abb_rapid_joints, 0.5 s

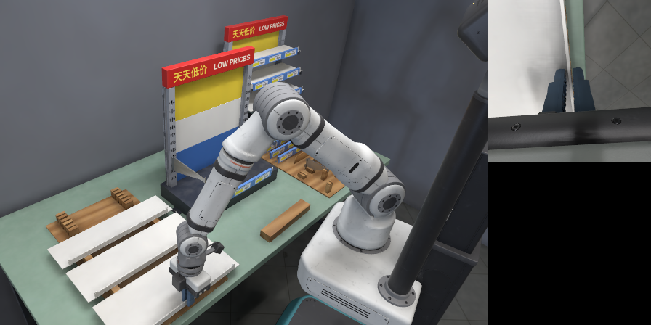R joints -49 45 111 5 21 -33, 384 388 42, 1 6 -100, -98 21 0, 8. Torso joints 450. Base. Camera -20 883 937, 40 -72 -57, -84 -53 8
MoveAbsJ [-49.4,45.4,111.0,4.9,20.9,-33.1], vmax, fine, tool0;
g_MoveTo 8.0;
Set_torso [450.3];
Set_base [0.0,0.0,0.0];

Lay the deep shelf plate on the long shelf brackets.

MoveAbsJ [-49.3,43.9,111.5,4.7,21.9,-33.0], vmax, fine, tool0;
g_MoveTo 0.3;
Set_base [0.1,0.0,0.0];
